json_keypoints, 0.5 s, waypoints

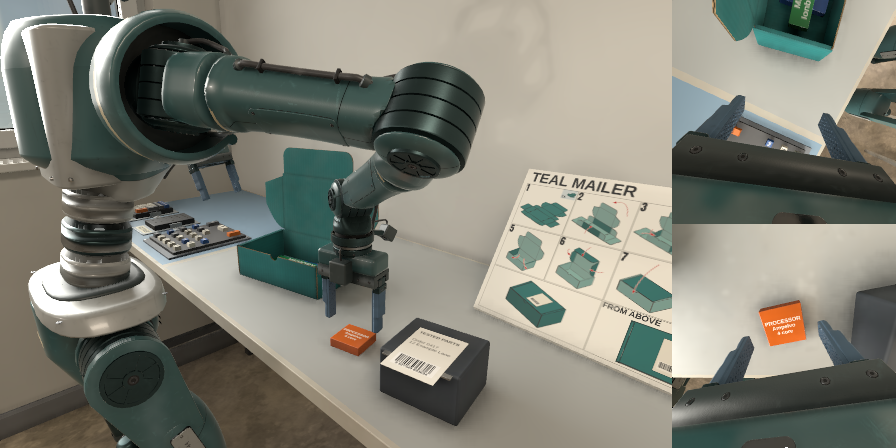R 285 -280 53, 0 0 -100, 24 -97 0, 84. L 330 272 177, 10 -36 -93, -97 -24 -1, 96. Base. Camera -170 -772 422, 62 73 -29, 76 -65 -2
{"right": {"points": [284.8, -279.7, 172.8, 272.1, -229.8, 52.6, 297.1, -330.8, 53.0]}, "left": {"points": [318.4, 315.2, 287.7, 273.8, 257.7, 176.1, 386.5, 285.6, 177.0]}, "base": [0.0, 0.0, 0.000]}

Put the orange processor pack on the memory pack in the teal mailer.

{"right": {"points": [284.3, -280.6, 137.7, 271.5, -230.7, 17.5, 296.4, -331.7, 17.9]}, "base": [-0.1, 0.0, 0.000]}
